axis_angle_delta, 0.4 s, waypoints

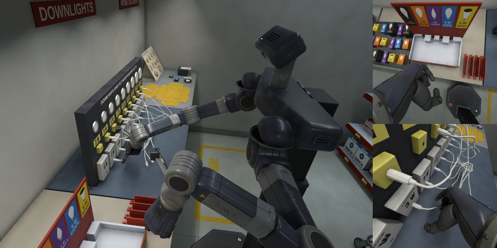R 647 -123 66, 38 20 -91, 3 -98 -20, 47, tips 16 4 124, 15 90 125, 6 43 73, -10 40 64, -21 39 59. L 355 384 301, -27 -51 -82, -69 -49 53, 11, tips 18 -29 106, 18 -66 107, 6 -44 74, -10 -40 66, -21 -39 60. Base. Camera 312 802 850, 4 -86 -50, -99 -9 8

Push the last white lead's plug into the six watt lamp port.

right position: -3.0 -1.4 0.2; rotation: 0.01 0.00 1.00 24.9; gripper: 5.0; thumb: -0.1 -0.2 0.0; index: 0.0 0.2 0.0; middle: 0.0 0.0 0.1; ring: 0.0 0.0 0.2; little: 0.0 0.0 0.0
left position: 0.0 0.0 0.0; gripper: 1.1; thumb: 0.0 0.0 0.0; index: 0.0 0.0 0.0; middle: 0.0 0.0 0.0; ring: 0.0 -0.1 0.1; little: 0.0 0.0 0.0
base: 0.0 0.0 0.0
